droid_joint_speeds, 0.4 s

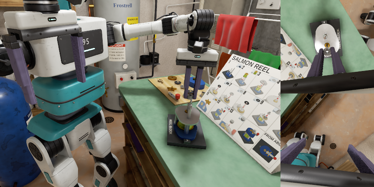R joints -7 136 40 122 -37 86 -130, 297 -225 290, 0 0 -100, 0 -100 0, 128. L joints 101 29 -88 82 -82 99 -13, 518 148 168, 0 0 -100, -92 -40 0, 21. Torso joints 382. Base. Camera 670 -462 476, -46 76 -45, 85 52 1

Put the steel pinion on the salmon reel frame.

[0.00, 0.00, 0.00, 0.00, 0.00, 0.00, 0.00, 0.00, -0.03, 0.01, -0.01, 0.02, -0.02, -0.03, 0.00, 0.93, 0.000, 0.000, 0.000, 0.000]
